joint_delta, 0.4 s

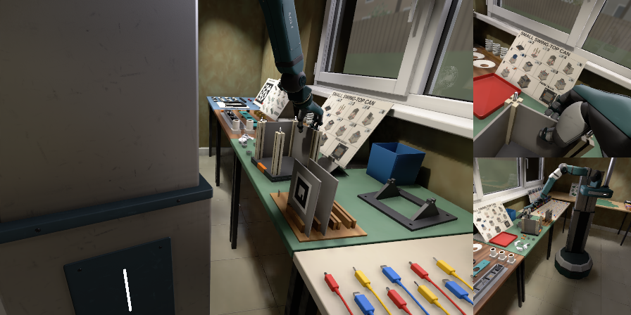R joints 79 78 74 -17 30, 219 -670 866, 33 -13 -94, -22 -97 6, 23, tips 15 28 124, 24 66 126, 7 65 125. Torso joints 829. Base. Camera -463 -2 1095, 82 -45 -36, -47 -88 5

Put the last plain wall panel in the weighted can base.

R491408619470522499t500500500i500499500m500500500 B500500500
